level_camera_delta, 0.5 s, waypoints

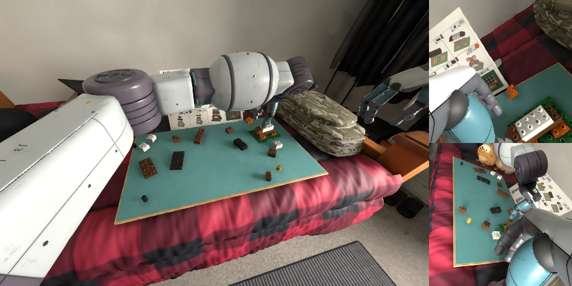R 513 237 373, 0 100 -1, -94 1 35, 45, tips 21 25 153, 34 91 155, 9 91 155. L 207 364 551, -2 100 -1, 34 0 -94, 27, tips 21 -26 153, 22 -90 155, 9 -55 93. Camera 480, 0 68 74, 100 0 0

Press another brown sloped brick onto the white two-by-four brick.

R499500500500500500501t500500500i500500500m500501501 L437503513500570499501t499500500i500500500m500500500
